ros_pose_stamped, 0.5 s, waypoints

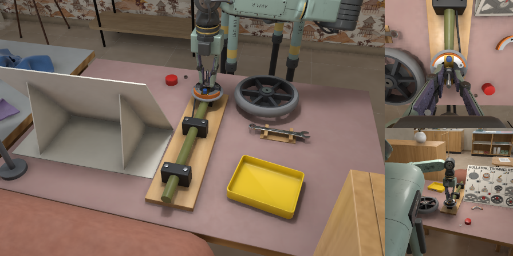R 559 -298 912, 0 0 -100, -33 -95 0, 21. Base. Camera 1403 -389 1459, -75 4 -66, 7 100 -3
pose: {position: {x: 0.5589, y: -0.2983, z: 0.9118}, orientation: {x: 0.986, y: -0.165, z: 0.000, w: 0.000}}
gripper: {position: 0.0210}
base: {forward: 0.0000, left: 0.0000, turn_left: 0.000}

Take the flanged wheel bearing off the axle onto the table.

pose: {position: {x: 0.5586, y: -0.2980, z: 0.9613}, orientation: {x: 0.986, y: -0.164, z: 0.000, w: 0.001}}
gripper: {position: 0.0000}
base: {forward: 0.0007, left: -0.0004, turn_left: 0.000}
